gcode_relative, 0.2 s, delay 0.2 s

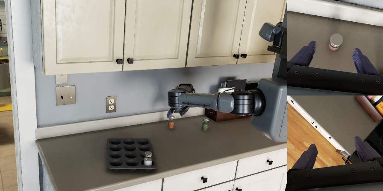R 274 -359 434, 42 33 -85, 86 -45 25, 94. L 702 253 114, 62 8 -78, 12 -99 0, 94. Base. Camera -1091 1113 887, 90 -31 -31, -31 -95 6

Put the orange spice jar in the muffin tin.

T2 G91 G1 X14.7 Y1.1 Z-19.0
